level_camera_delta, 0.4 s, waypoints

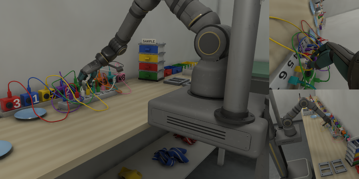R -215 244 981, -41 87 29, -72 -10 -69, 9, tips 13 24 104, 13 54 105, 5 36 62. Base. Camera 326, 0 26 96, 100 0 0

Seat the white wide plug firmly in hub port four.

R481419472502491494499t500500500i500499500m500500500 B500500500
